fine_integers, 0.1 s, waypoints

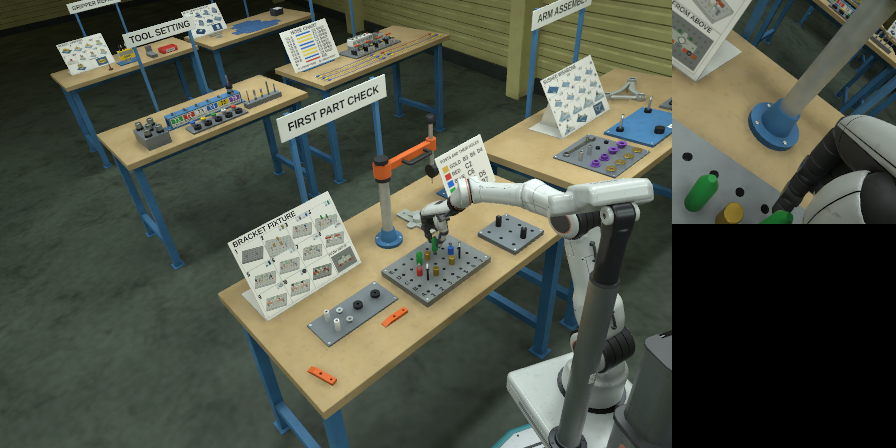R 695 180 85, 0 1 -100, 92 39 0, 5, tips 22 48 177, 22 85 178, 9 64 89, -14 61 80, -31 60 72. Base. Camera -630 732 1211, 81 -13 -57, -25 -96 -14
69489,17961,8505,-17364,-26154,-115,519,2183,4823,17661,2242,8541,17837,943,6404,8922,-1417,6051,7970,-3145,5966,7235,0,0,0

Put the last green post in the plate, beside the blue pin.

69511,17909,8036,-17334,-26247,-140,0,2344,6775,17074,2520,6726,17236,937,6403,8906,-1423,6001,8026,-3043,5873,7294,0,0,0
